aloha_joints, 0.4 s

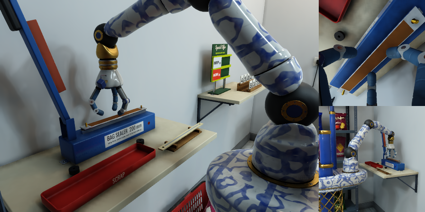R joints -13 33 1 81 0 66 7, 565 132 967, -1 1 -100, 99 13 -1, 56, tips 0 -36 137, 31 18 137, -31 18 137. Torso joints 491. Base. Camera -2 558 1194, 61 -74 -29, -77 -64 -1
[-0.235, 0.569, 0.022, 1.416, 0.001, 1.160, 0.120, 0.39, 0.000, -0.036, 0.137, 0.031, 0.018, 0.137, -0.031, 0.018, 0.137, 0.491, 0.000, 0.000, 0.000]

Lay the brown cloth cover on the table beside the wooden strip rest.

[-0.203, 0.602, -0.007, 1.363, 0.014, 1.174, 0.158, 0.40, 0.000, -0.036, 0.137, 0.031, 0.018, 0.138, -0.032, 0.018, 0.138, 0.491, 0.000, 0.000, 0.000]
